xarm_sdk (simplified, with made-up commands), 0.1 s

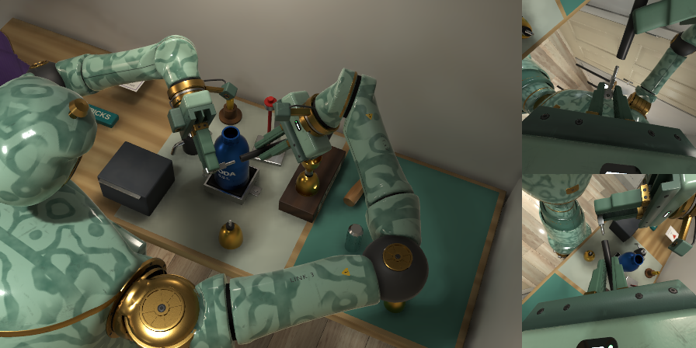R 459 -147 269, -29 58 -76, 45 79 42, 11. L 377 -87 265, -52 -74 -42, -16 -40 90, 17. Base. Camera -157 -532 1188, 50 32 -81, 56 -83 2
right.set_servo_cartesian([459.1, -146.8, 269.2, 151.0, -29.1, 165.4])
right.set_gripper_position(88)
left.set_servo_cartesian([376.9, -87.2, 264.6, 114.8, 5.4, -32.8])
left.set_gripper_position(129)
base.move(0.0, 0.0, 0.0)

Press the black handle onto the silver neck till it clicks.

right.set_servo_cartesian([453.4, -149.8, 270.9, 155.3, -30.8, 159.2])
right.set_gripper_position(0)
left.set_servo_cartesian([374.2, -83.2, 267.3, 110.7, 5.9, -37.2])
left.set_gripper_position(0)
